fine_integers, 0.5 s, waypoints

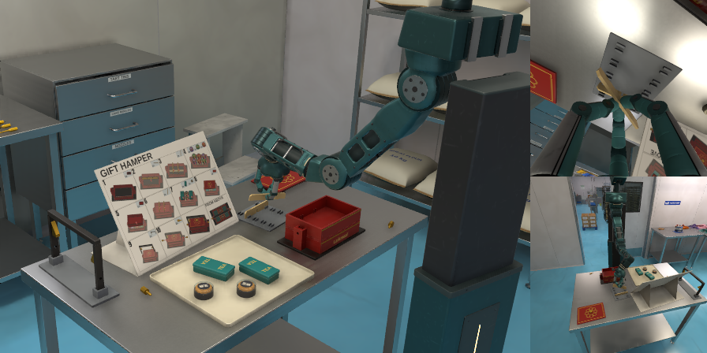R 620 59 82, 29 -2 -96, -24 97 -9, 0, tips 0 -6 150, 10 6 151, -5 3 151. Base. Camera -916 1077 936, 77 -50 -40, -53 -84 4
61962,5911,8228,-3642,28228,-773,0,0,-621,15046,993,573,15139,-522,301,15146,0,0,0

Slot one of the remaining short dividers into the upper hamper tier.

61527,5214,9573,4362,25586,1055,2691,0,1564,13571,-2012,-1214,12659,2308,-1358,12521,0,0,0
